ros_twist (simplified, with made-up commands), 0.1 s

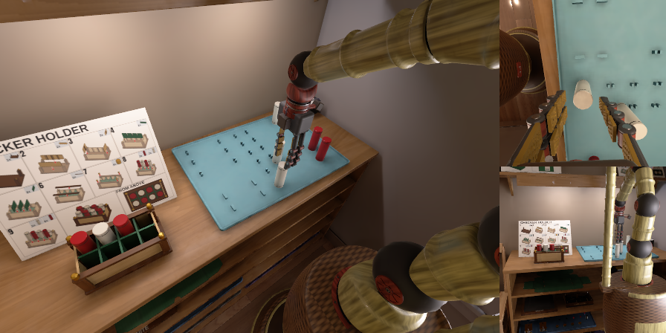R 459 -11 952, 0 1 -100, 100 7 0, 50. Base. Camera 58 383 1458, 58 -38 -72, -49 -87 7

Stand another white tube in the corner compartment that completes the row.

twist: {linear: {x: 0.000, y: 0.000, z: 0.000}, angular: {x: 0.00, y: 0.00, z: 0.00}}
gripper: {position: 0.050}
cmd_vel: {linear: {x: 0.000, y: 0.000}, angular: {z: 0.00}}
